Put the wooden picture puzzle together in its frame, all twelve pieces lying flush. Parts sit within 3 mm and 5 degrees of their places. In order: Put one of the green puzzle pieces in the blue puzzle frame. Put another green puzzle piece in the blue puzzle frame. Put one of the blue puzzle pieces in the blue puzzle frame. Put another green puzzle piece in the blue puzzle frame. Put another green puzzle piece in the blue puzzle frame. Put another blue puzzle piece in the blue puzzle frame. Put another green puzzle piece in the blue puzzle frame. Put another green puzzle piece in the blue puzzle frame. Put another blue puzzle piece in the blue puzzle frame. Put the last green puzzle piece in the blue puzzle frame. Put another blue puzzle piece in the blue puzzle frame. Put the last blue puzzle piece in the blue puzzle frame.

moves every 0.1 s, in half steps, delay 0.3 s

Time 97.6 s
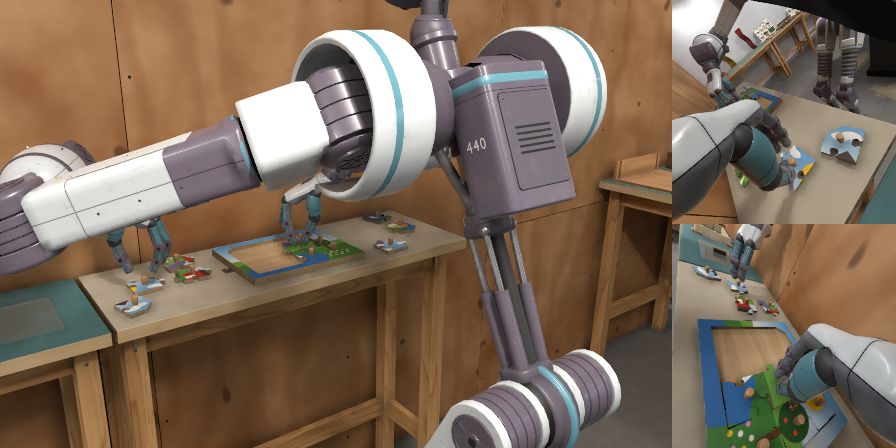C517 R477623619494600494402495519001t521548654i534569655m509569654e618559642 L393619567504600501401504484034t521469653i534415654m509415654e387562460

hold
hold
R500500500
hold
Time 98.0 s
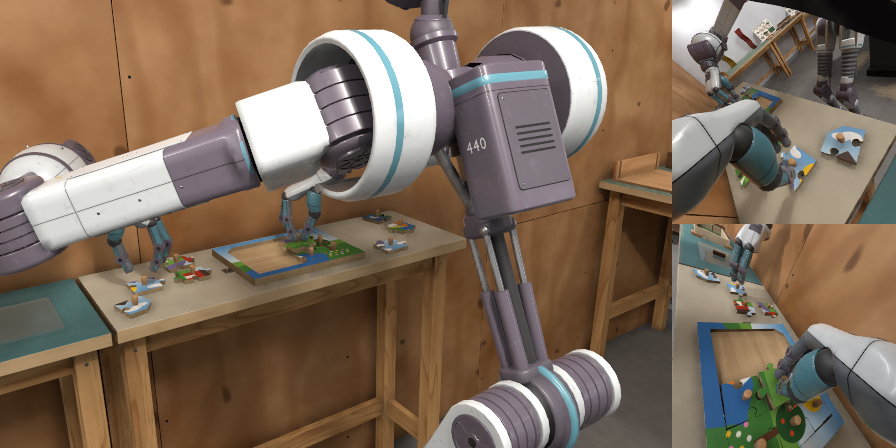C517 R477621620493600494402495520001t521548654i534569655m509569654e618558642 L393618567504600501401504484034t521469653i534415654m509415654e387562460

R500500500499500502500
R500504500494500506500
R502510501490498508500
R503510502
R502510501498500503500t501507498
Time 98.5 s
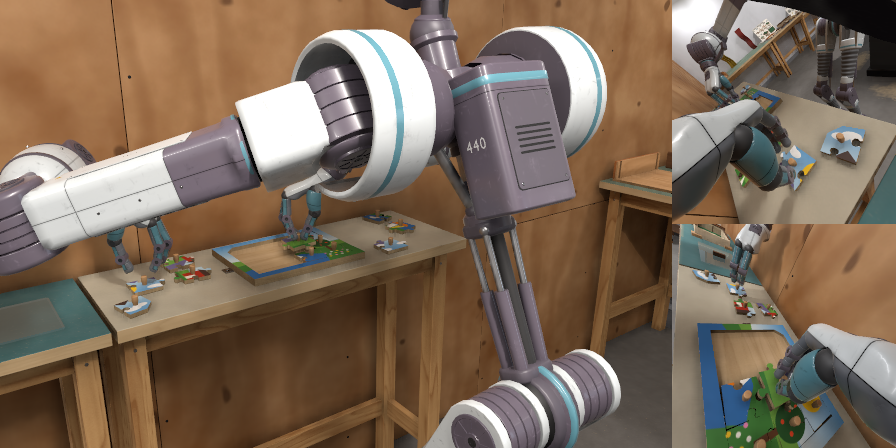C517 R477620619493600494402494520001t521548653i534569655m509569654e618558642 L393618567504600501401504484034t521469653i534415654m509415654e387562460

hold
R500504500
R500502500
hold
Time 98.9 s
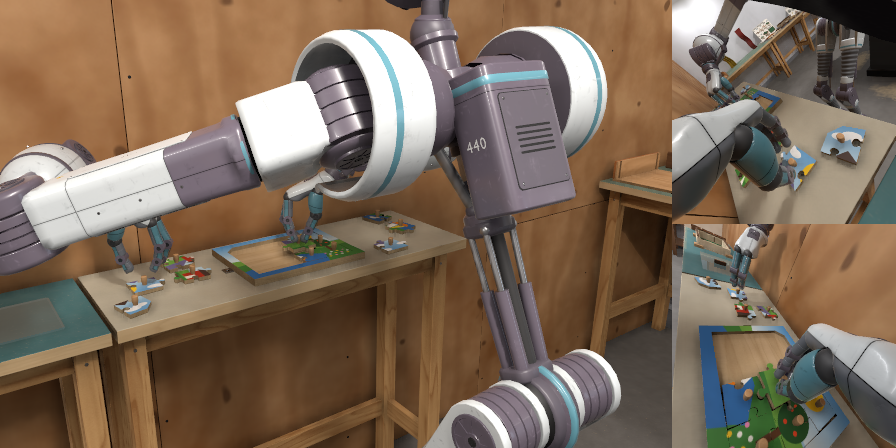C517 R477622620489599489402491519001t521548653i534569655m509569654e621559641 L393618567504600501401504484034t521469653i534415654m509415654e387562460

hold
R502502501t500505499i500497499m500498500
R501502503
hold
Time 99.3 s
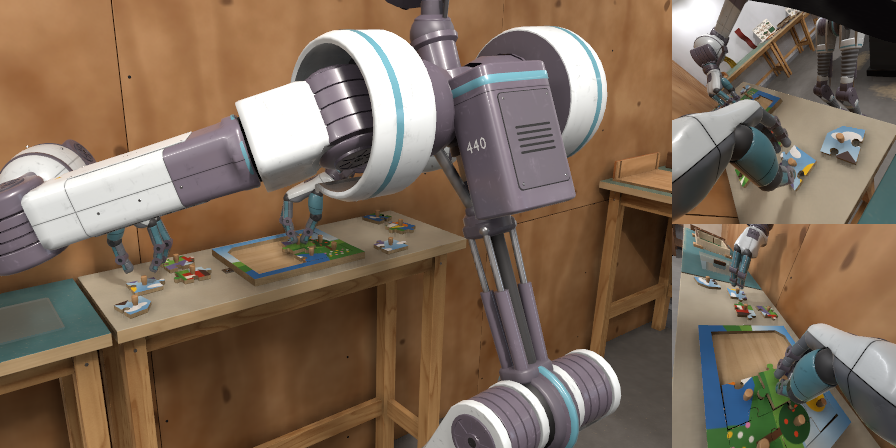C517 R477622619489599489402491519001t521548653i534569655m509569654e621560641 L393618567504600501401504484034t521469653i534415654m509415654e387562460

R497504501t500506498i499496499
Rm500497499
R499504497t500507498
R501502498
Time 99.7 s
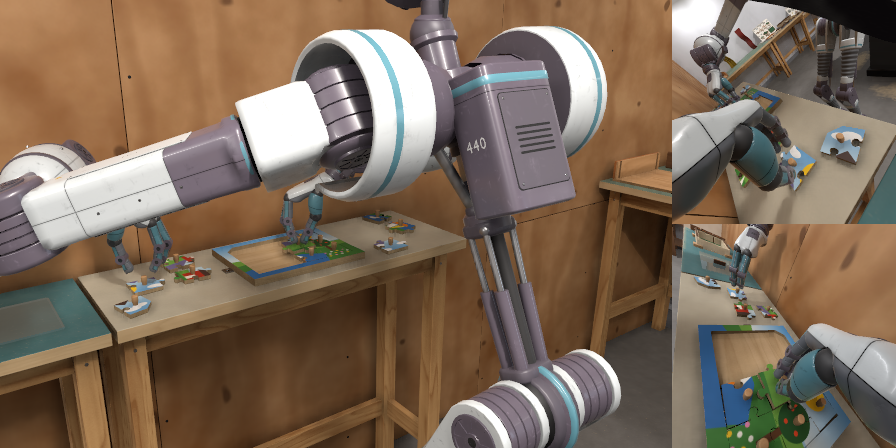C517 R477622620489599490402491519000t522548654i535569655m509568655e621559641 L393618567504600501401504484034t521469653i534415654m509415654e387562460

R503502499
R503502502
R501504503
Re498494503
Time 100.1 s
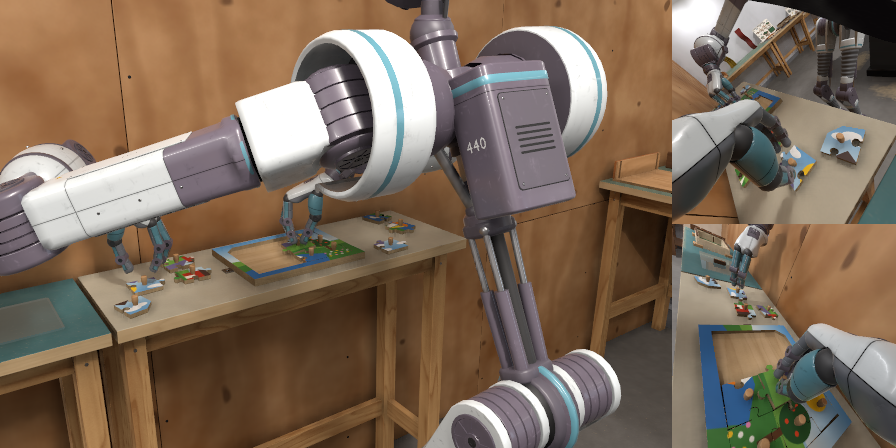C517 R477623619489599490402491519000t521548654i535569655m509568654e621560641 L393618567504600501401504484034t521469653i534415654m509415654e387562460

R497506501
R498508499
R500508500
hold
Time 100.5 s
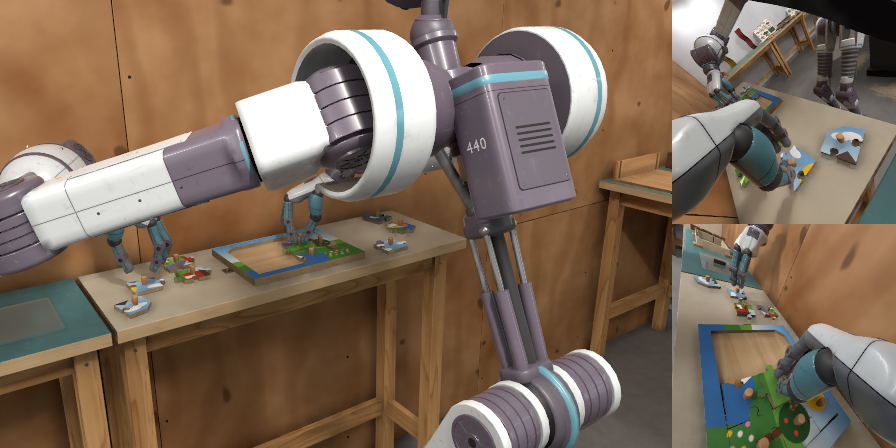C517 R477623620489599490402491519000t522548654i535570656m509568654e621559641 L393618567504600501401504484034t521469653i534415654m509415654e387562460

R500508500
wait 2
R500502500
R500498500
R500492500
R500488500t500504498m500499499
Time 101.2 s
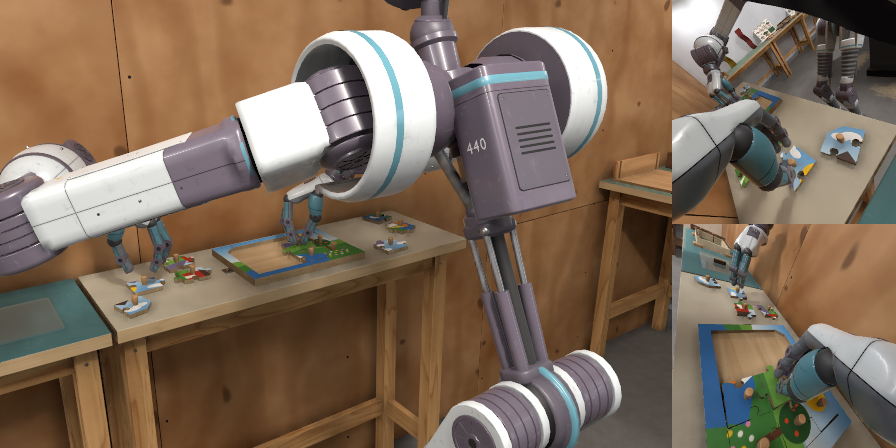C517 R477623620489599490402491519000t521549654i535569655m509568654e621559641 L393618567504600501401504484034t521469653i534415654m509415654e387563460

R500486500
R500486500
Rt500505499i499497499
hold
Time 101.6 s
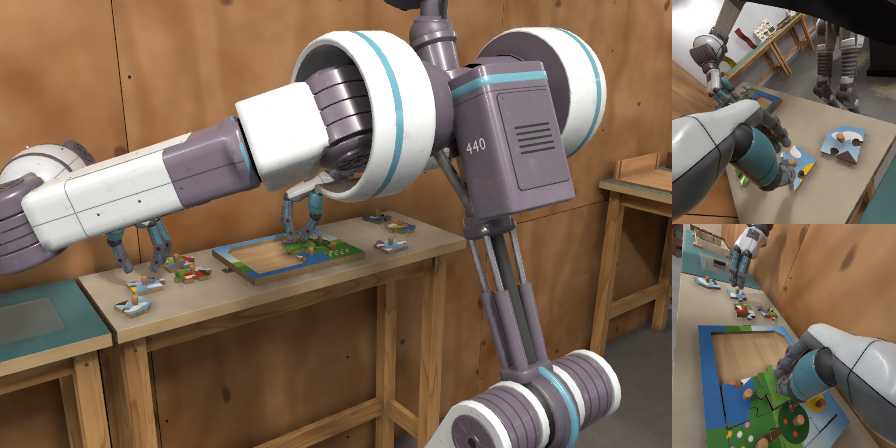C517 R477622620489599489402491519000t521548653i535569655m509568654e621558641 L393618567504600501401504484034t521469653i534415654m509415654e387563460

R500500500
hold
R500500500499500502500
R503504502494502506500
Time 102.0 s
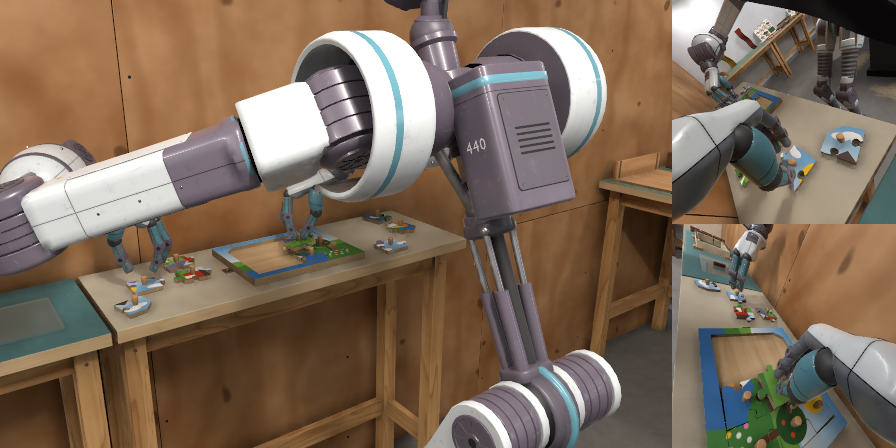C517 R477620620489599489402491519000t521548653i535569655m509568654e621558641 L393618567504600501401504484034t521469653i534415654m509415654e387562460

R505510503488502511500
R503512502490502508500
R502510501m500498500
R500506500
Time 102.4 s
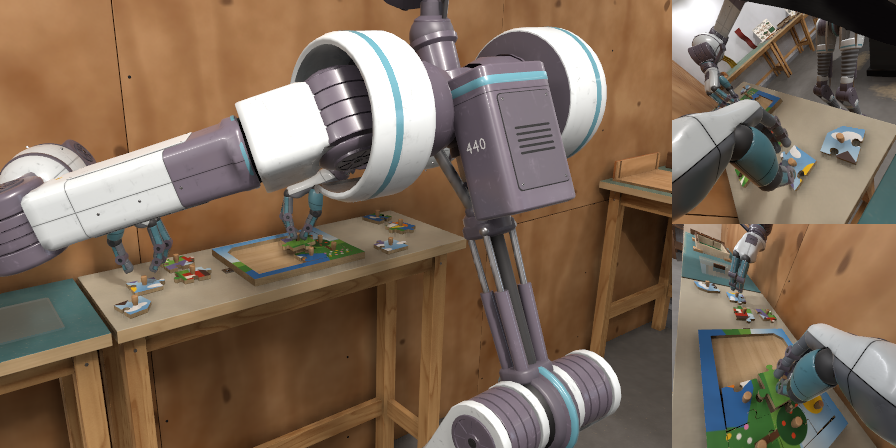C517 R477620620487598488403490520000t521548653i535569655m509568654e622558641 L393618567504600501401504484034t521469653i534415654m509415654e387562460

R500506500
Rm500498499
hold
hold
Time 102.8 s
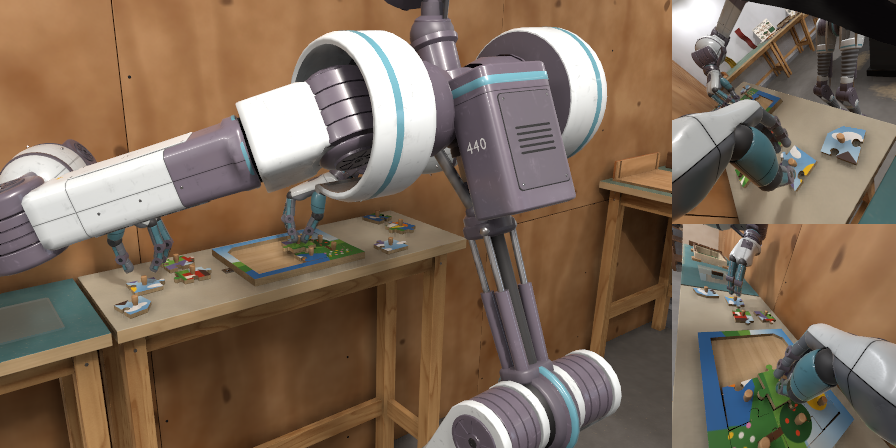C517 R478622620484597484403487521000t521548653i535569655m509568655e624560640 L393618567504600501401504484034t521469653i534415654m509415654e387562460

hold
R498502499
hold
R501502498
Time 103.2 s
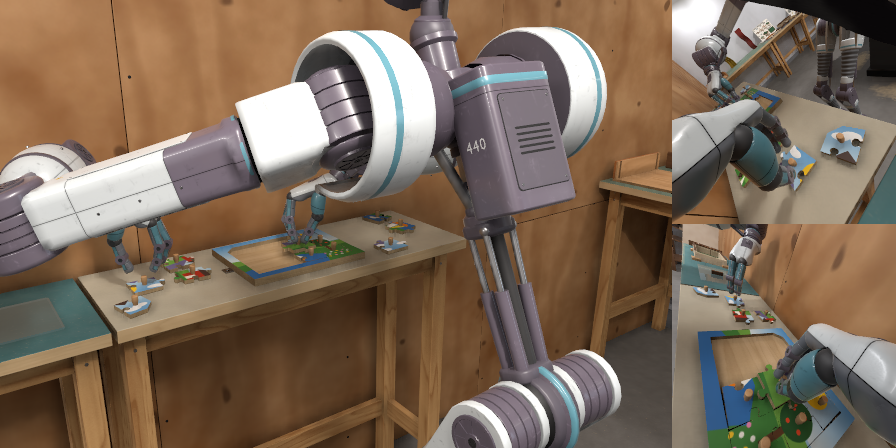C517 R478622620484597484403487521000t521548653i535569655m509568655e624560640 L393618567504600501401504484034t521469653i534415654m509415654e387562460

R503500499t501506498i499496498
R503500502
R501500503
R498502503
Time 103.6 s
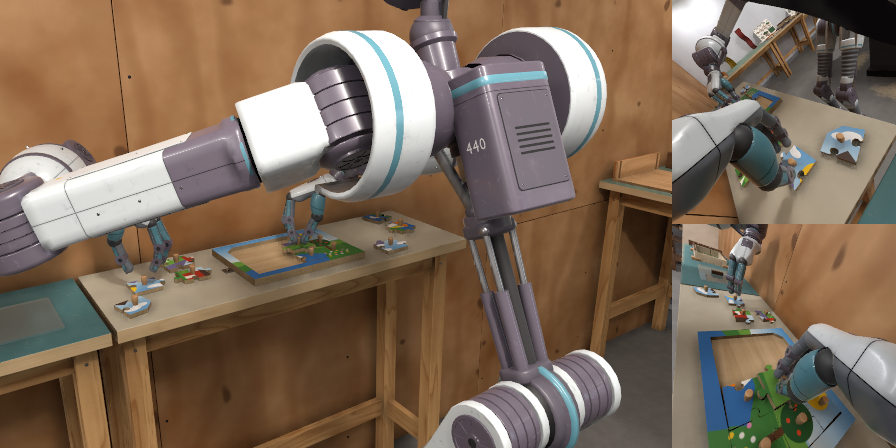C517 R477622620484597484403487521000t521548653i535569655m509568655e624560640 L393618567504600501401504484034t521469653i534415654m509415654e387563460

R496502499
Rt500505499
R499500497t500504499
R501504498
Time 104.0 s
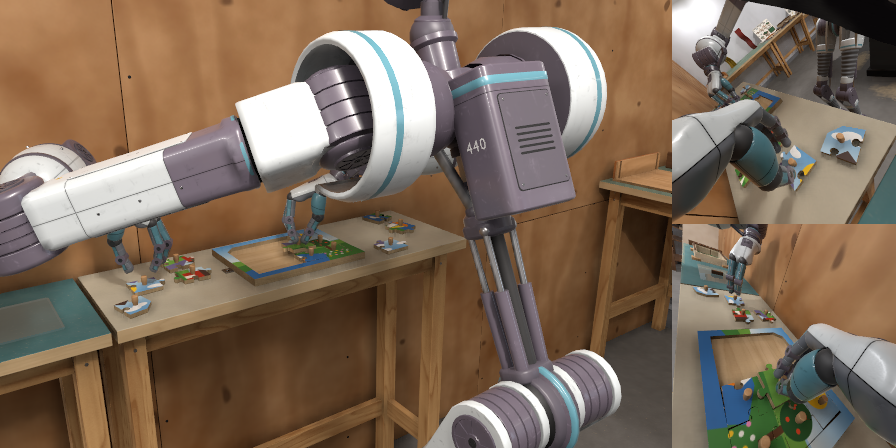C517 R478623620484597484403487521000t521549653i535569655m509568655e624560640 L393618567504600501401504484034t521469653i534415654m509415654e387563460

R503506499
R502504501
hold
hold
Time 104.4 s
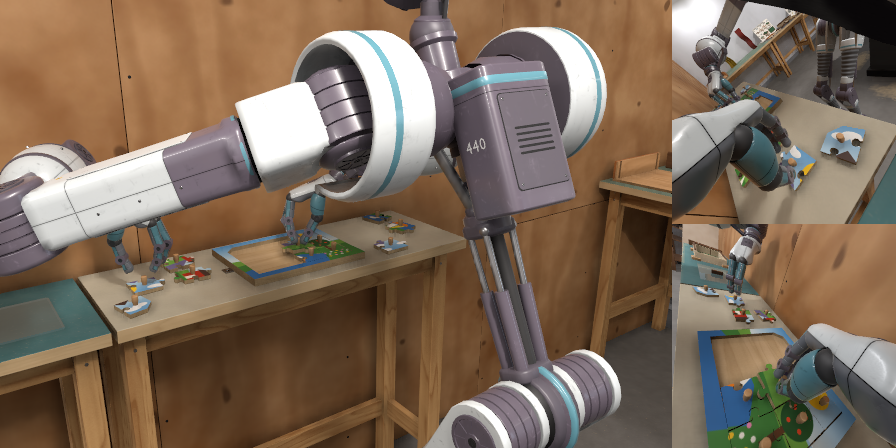C517 R477623620484597484403487521000t521548653i535569655m509568654e624560640 L393618567504600501401504484034t521469653i534415654m509415654e387562460

hold
R500496500
R500492500
R500490500
R500490500
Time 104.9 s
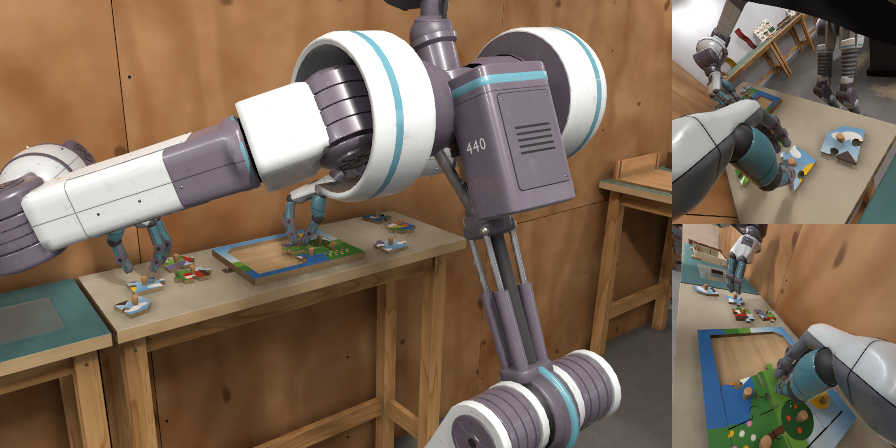C517 R478624620484597484403487521000t521548653i535569655m509568654e624561640 L393618567504600501401504484034t521469653i534415654m509415654e387563460

R500490500
R500490500
hold
hold
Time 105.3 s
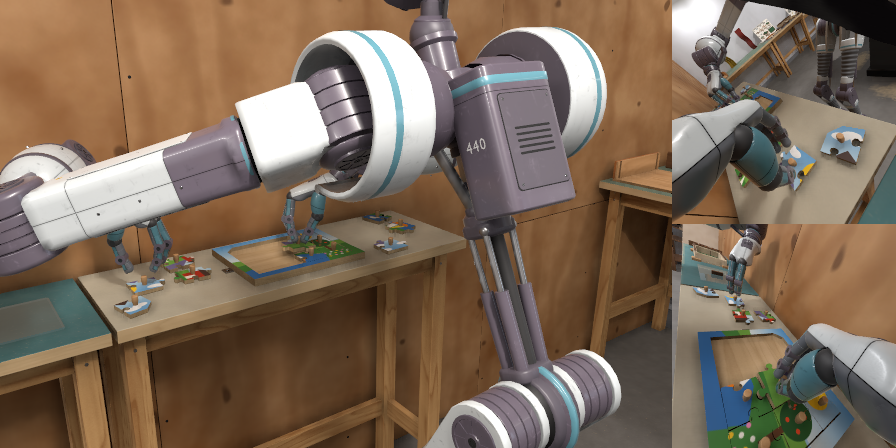C517 R478622620484597484403487521000t521548653i535569655m509568654e624560640 L393618567504600501401504484034t521469653i534415654m509415654e387563460

hold
R502472504500504500500e505482503
R507448512500510500500
R520456535502532501500
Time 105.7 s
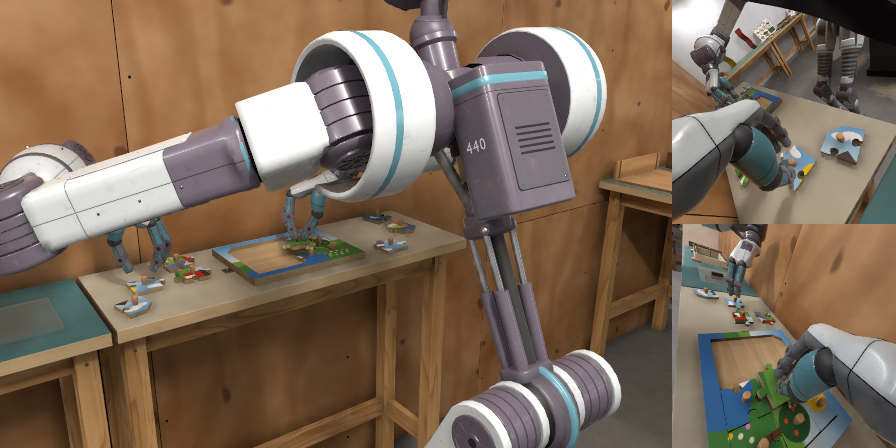C517 R478620620484597484403487521000t521548653i535569655m509568654e625559640 L393618567504600501401504484034t521469653i534415654m509415654e387563460

R534488557501554498500
R543502572502568497500
R545502581504574498500t501506498e521518487
R543502582504576498500e507516493
